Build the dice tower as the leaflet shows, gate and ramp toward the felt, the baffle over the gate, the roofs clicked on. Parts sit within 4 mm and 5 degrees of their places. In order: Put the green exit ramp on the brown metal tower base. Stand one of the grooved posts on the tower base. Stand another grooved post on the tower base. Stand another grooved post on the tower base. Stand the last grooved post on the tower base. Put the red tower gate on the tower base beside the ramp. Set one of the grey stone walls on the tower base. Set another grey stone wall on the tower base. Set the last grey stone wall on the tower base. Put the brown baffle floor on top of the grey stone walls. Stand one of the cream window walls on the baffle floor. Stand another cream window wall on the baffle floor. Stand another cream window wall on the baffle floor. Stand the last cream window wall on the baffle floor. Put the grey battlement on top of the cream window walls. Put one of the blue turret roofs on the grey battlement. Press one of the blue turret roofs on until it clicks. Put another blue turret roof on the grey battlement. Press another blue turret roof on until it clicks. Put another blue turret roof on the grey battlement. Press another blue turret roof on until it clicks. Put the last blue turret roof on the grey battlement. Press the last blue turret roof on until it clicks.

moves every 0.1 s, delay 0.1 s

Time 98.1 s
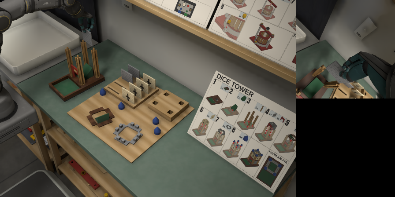C543 R427710593492600495571509570002t513532604i518547603m503546601e366649515

hold
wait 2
R500501499
R500503499500499500500
R500505499499498499500
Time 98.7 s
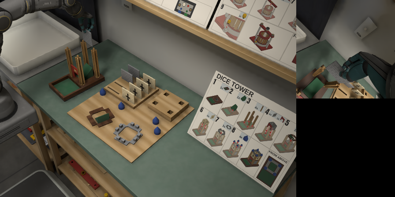C543 R427711593491600495571509570002t513532604i518547603m503546601e366649515

R500507499499497499500
R500508499
R500508499500499500500
R501507499
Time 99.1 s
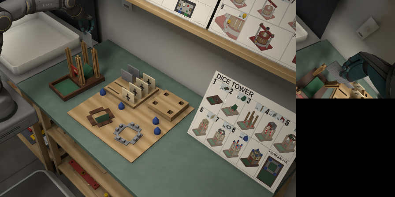C543 R427713593492600494569509572002t513532604i518547603m503546601e367650515

R501507499
R501507499
R501508500
hold
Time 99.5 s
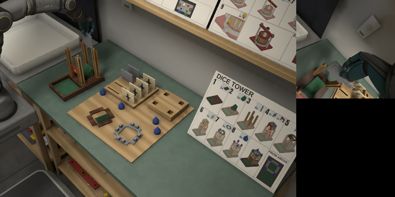C543 R427715593492600494569509571002t513532604i518547603m503546601e367650515

hold
hold
R500500499
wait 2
R501509500499500501500
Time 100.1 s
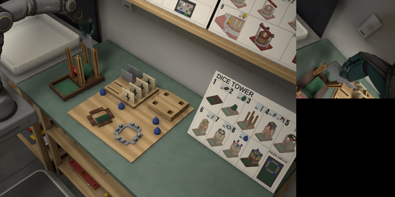C543 R427716593492600494569509571002t513532604i518547603m503546601e367650515

R501519500498500502500
R501533501497500503500
R501543501496500504500e519510508
R501549501497500504500
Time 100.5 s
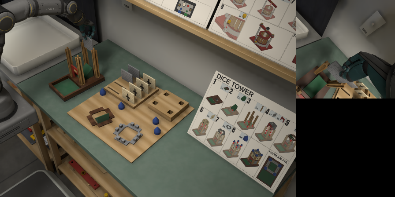C543 R427723593490599492569512571002t513532604i518547603m503546601e370652517

R501552500497500504500
R501553500
R500552500
R500548500
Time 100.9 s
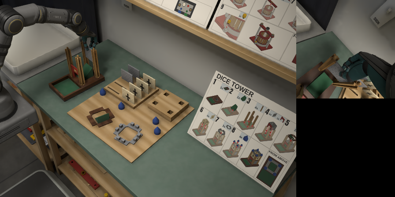C543 R428739593486598489568517571002t513532604i518547603m503546601e377656521

R500543499
R500533500
R500524499
R500513500
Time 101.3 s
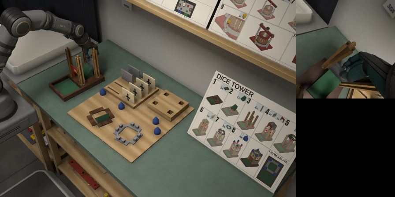C543 R428753593486598489568518571002t513532604i518547603m503546601e380660524

hold
hold
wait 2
R500502499t500504498i500498499m500499499
Rt500501500i500500501m500500501
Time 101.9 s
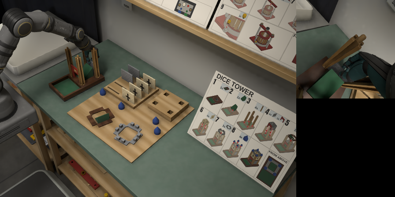C543 R427755593486598489568517571002t513532604i518547603m503546601e380660525

Rt500499500i500501500m500501500
R501499500t500499500i500502500m500502500
R501493500t500498500i500502500m500503500
R500485500t500497500i500503500m500503500
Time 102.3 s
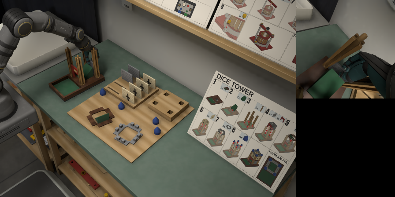C543 R428755593486598489568517571006t513530604i518549603m503548601e380660525

R500476500t500495500i500504500m500504501
R502467500t500493500i501505501m501505502
R508460503500500499500m501505503
R518455506501499498500i502503501m501504502
